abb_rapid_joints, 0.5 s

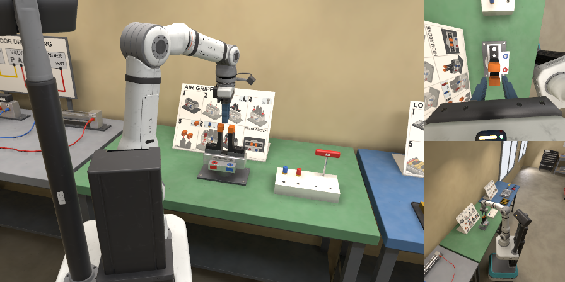R joints 44 3 105 -1 72 65, 365 -298 241, -1 -2 -100, -95 32 0, 34. Torso joints 455. Base. Camera -727 -76 678, 89 -14 -43, -15 -99 2
MoveAbsJ [43.8,3.3,104.6,-1.2,71.5,65.2], vmax, fine, tool0;
g_MoveTo 33.6;
Set_torso [455.0];
Set_base [0.0,0.0,0.0];

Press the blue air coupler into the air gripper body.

MoveAbsJ [55.7,7.7,103.1,-3.2,61.2,20.8], vmax, fine, tool0;
Set_base [0.2,0.0,0.0];
